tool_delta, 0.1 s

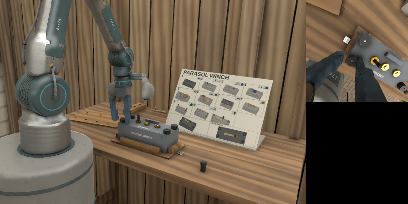R -96 369 1049, 9 100 -2, 96 -9 -27, 36. Base. Camera 465, 1 27 96, 100 -4 0

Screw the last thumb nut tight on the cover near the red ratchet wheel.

R501500500500500494505
